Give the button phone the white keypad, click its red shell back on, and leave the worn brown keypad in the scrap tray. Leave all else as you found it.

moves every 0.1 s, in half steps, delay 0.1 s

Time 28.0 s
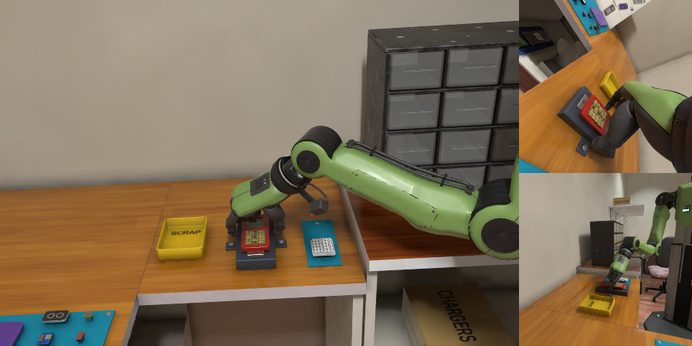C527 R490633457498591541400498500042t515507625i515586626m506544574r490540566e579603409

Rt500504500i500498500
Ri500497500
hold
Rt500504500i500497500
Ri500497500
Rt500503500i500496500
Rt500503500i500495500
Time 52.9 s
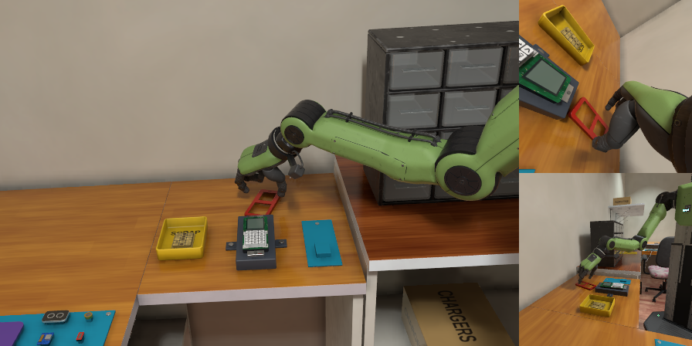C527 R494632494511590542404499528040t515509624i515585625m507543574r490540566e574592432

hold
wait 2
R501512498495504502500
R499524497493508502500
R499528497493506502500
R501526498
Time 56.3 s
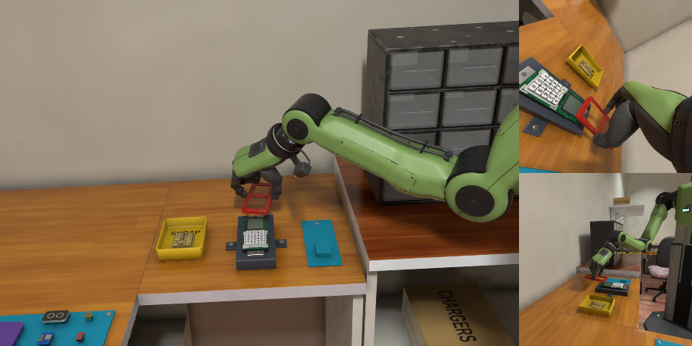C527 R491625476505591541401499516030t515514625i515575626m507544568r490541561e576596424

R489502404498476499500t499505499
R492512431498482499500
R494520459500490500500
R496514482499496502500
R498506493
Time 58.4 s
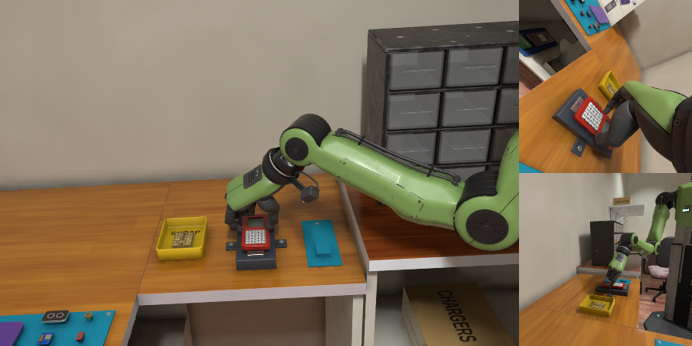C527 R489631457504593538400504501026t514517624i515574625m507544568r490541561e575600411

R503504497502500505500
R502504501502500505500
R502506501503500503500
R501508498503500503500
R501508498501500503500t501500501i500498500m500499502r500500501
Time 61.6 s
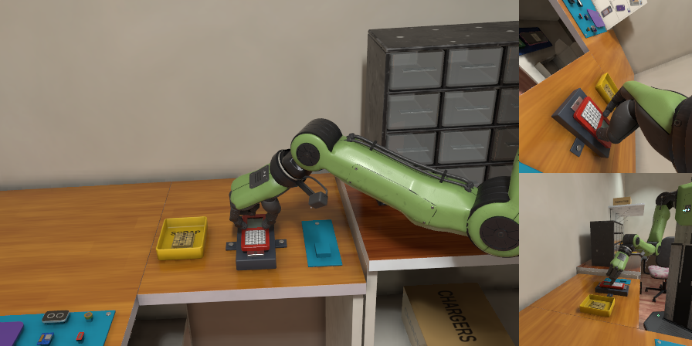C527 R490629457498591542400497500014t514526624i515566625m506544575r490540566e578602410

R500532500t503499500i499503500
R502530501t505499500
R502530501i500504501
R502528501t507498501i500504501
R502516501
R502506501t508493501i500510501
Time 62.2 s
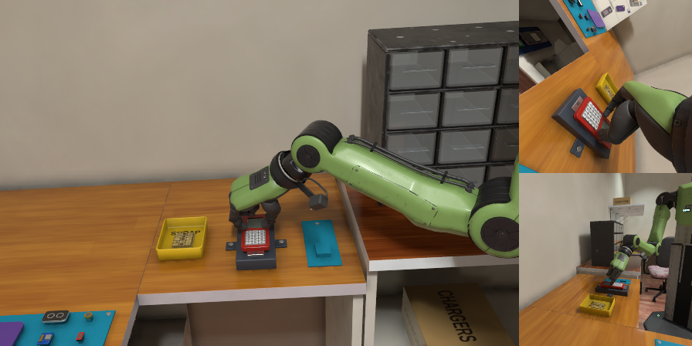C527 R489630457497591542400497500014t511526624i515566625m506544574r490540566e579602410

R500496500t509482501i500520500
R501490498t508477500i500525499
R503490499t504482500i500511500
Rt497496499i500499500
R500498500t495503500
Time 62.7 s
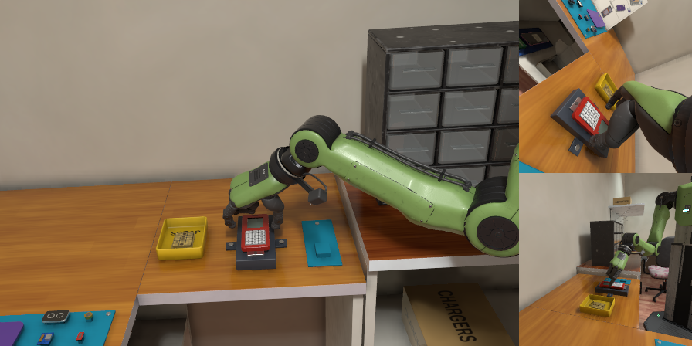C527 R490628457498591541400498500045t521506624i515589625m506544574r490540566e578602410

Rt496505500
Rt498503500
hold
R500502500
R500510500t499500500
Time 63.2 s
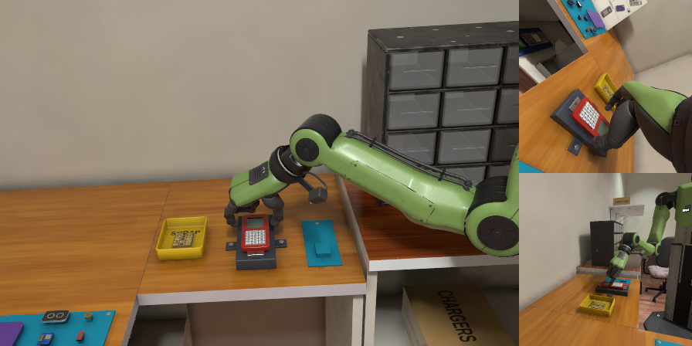C527 R490628457498591541400498500038t516510624i515584625m506544574r490540566e578602410

R500516500
R501518498
R503518499
hold
R500504500
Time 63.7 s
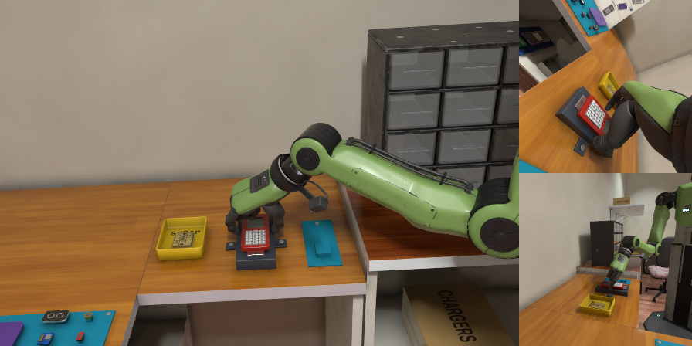C527 R490632457498591541400498500038t515510624i515584625m506544574r490540566e579602409

hold
Rt500505500i500494500
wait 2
Rt500504500i500495500
Ri500500501
Rt500499500
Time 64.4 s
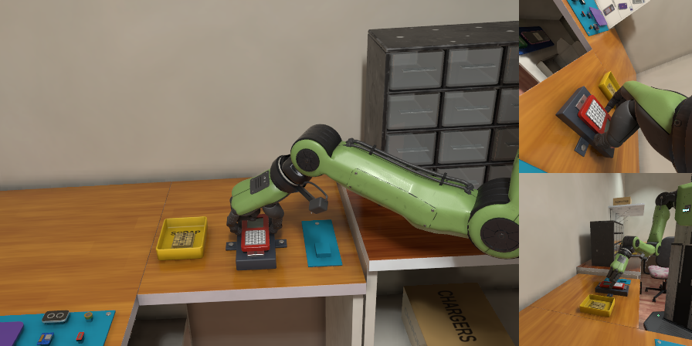C527 R490632457498591541400498500031t515515624i515578626m506544574r490540566e579602409

Rt501503500i501495500m500500499r500500499
Rt501506499i501492498m500500497r500500497
R500498500t501508499i501491498
R500496500m500500497r500500497
R500494500i500492499m500500497r500500497
Rm500500497r500500497
Rt500507499m500500497r500500497
hold
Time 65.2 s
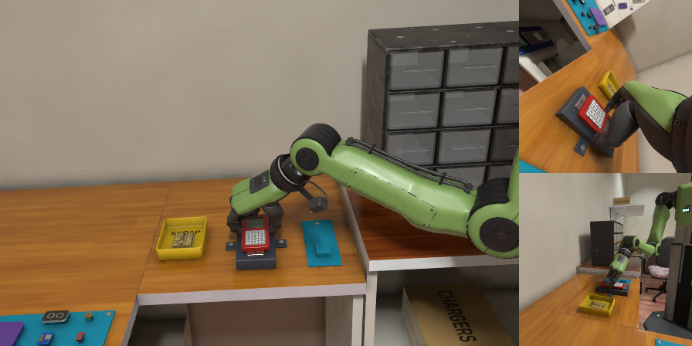C527 R490632457499591541400499500029t516516624i515577625m506544569r490540561e579602409

Rm500500497r500501498
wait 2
Rt499504500i500496500
Rt500501500i500501500m500500501r500499501
Rt500499500i500502500
Rt500497500i500503500
Rt500496500i500504500
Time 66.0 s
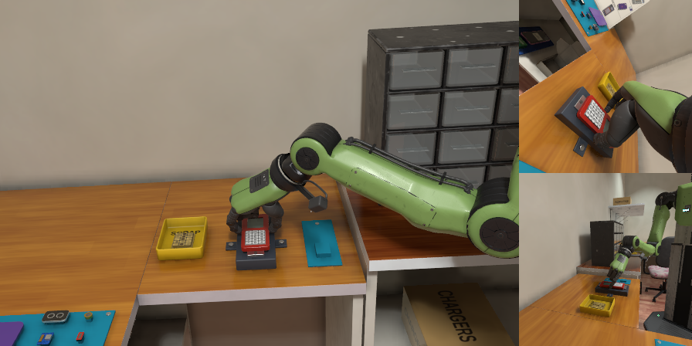C527 R490631457498591541400498500031t516515624i515578625m506544566r490540559e579602409

Rt500495500i500505500m500500502r500500502
Rm500500505r500500504
Rm500500506r500500505
Rr500500504
Rm500500503
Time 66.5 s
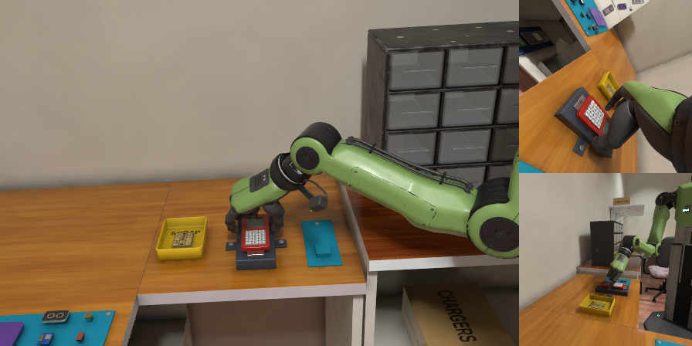C527 R490631457498591541400498500039t515510624i515584625m506544571r490540563e579602409

R501488498t500506500i500495500r500500502
R501464498t500505500
R510438491t500494500i500507500
R525420479498500499500
R539412465496500499500i500508500
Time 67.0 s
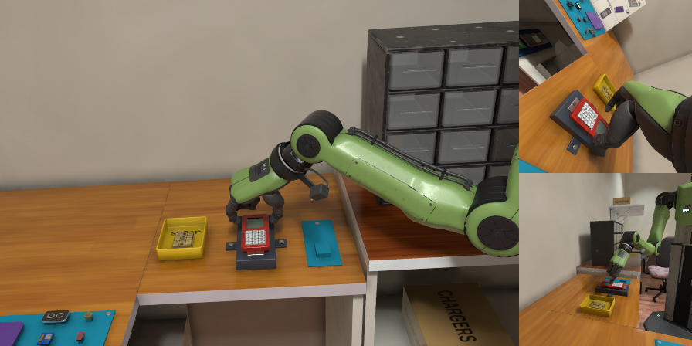C527 R491624456498591541400498500035t515512624i515581625m506544574r490540566e578602410

R548416458494500500500t500494500i500506500
R546432462t500494500i500505500
R536448471496500499500
R522468482496500499500
R507486492
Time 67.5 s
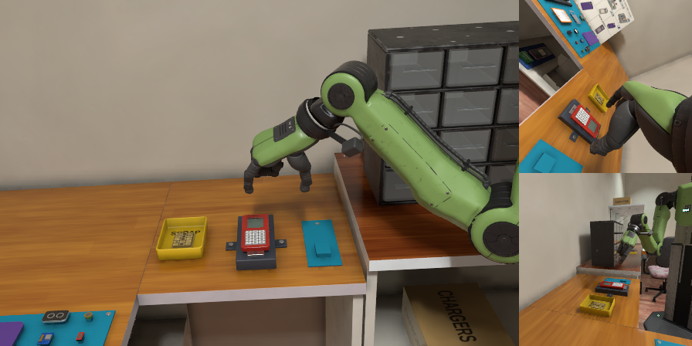C527 R501605447498592538400498500054t515500624i515594625m506544574r490540566e579603407

hold
R500500500
hold
hold
hold
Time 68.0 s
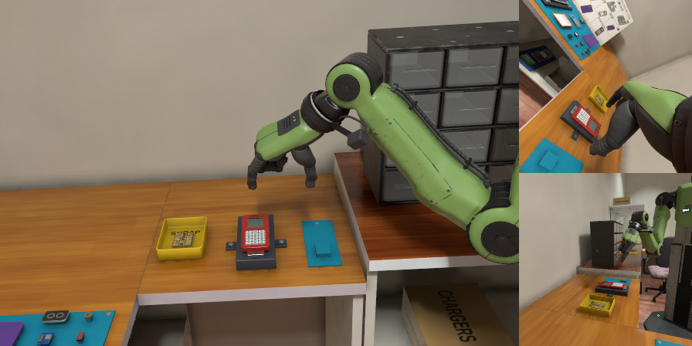C527 R502603446498593537400498500054t515499624i515594625m506544574r490540566e578603407

hold
hold
hold
hold
hold
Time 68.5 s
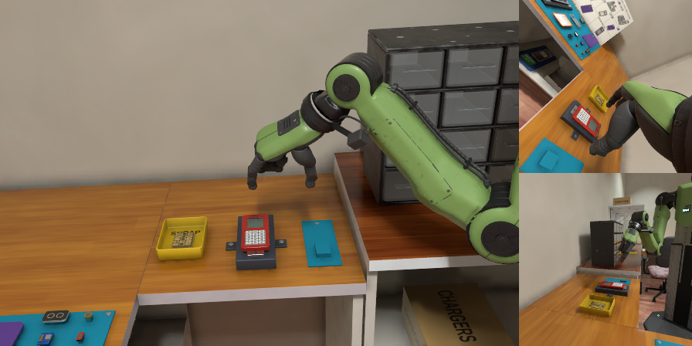C527 R502603446498593537400498500054t515499624i515594625m506544574r490540566e578603407

done
